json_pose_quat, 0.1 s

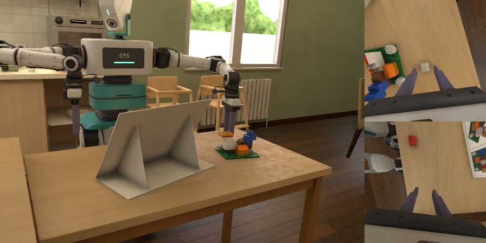R 353 -266 119, 0 0 -100, 97 -22 0, 46. L 426 436 57, 0 0 -100, -97 26 0, 56. Base. Camera 1598 -479 482, -84 47 -26, 48 88 4
{"right": {"position": [0.353, -0.266, 0.119], "rotation": [0.001, -0.782, -0.623, 0.000], "gripper": 0.046}, "left": {"position": [0.426, 0.436, 0.057], "rotation": [0.001, -0.608, 0.794, -0.001], "gripper": 0.056}, "base": [0.000, 0.000, 0.000]}

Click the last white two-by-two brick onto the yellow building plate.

{"left": {"position": [0.426, 0.436, 0.040], "rotation": [0.000, -0.608, 0.794, 0.000]}}
